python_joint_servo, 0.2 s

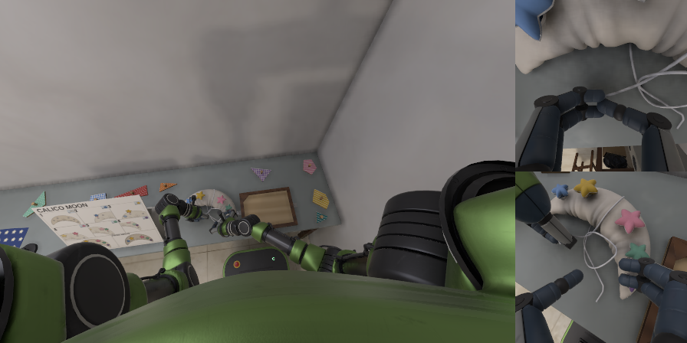R joints -52 -11 84 50 -34 62, 344 139 69, 55 34 -76, 52 -86 0, 45, tips 0 -32 131, 12 30 132, -12 30 132. L joints 20 -5 79 34 -95 57, 374 263 16, 0 0 -100, -16 -99 0, 0, tips 0 4 126, 12 -4 129, -12 -1 129. Torso joints 766. Base. Head -8 62. Camera 96 -8 993, 46 -7 -88, -14 -99 0
right.servo_j([-0.904, -0.187, 1.468, 0.876, -0.592, 1.090])
right.gripper.move(0.045)
right.move_thumb(0.000, -0.032, 0.131)
right.move_index(0.012, 0.030, 0.132)
right.move_middle(-0.012, 0.030, 0.132)
left.servo_j([0.347, -0.085, 1.375, 0.594, -1.660, 1.001])
left.gripper.move(0.000)
left.move_thumb(0.000, 0.004, 0.126)
left.move_index(0.012, -0.004, 0.129)
left.move_middle(-0.012, -0.001, 0.129)
torso.move(0.766)
base.move(0.000, 0.000, 0.000)
head.move(-0.139, 1.082)

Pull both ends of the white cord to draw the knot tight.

right.servo_j([-0.963, -0.202, 1.532, 0.664, -0.562, 1.482])
right.gripper.move(0.027)
right.move_thumb(0.000, -0.023, 0.129)
right.move_index(0.012, 0.020, 0.131)
right.move_middle(-0.012, 0.019, 0.131)
left.servo_j([0.368, -0.117, 1.407, 0.646, -1.570, 1.117])
left.move_thumb(0.000, -0.010, 0.116)
left.move_index(0.012, 0.010, 0.121)
left.move_middle(-0.012, 0.009, 0.121)
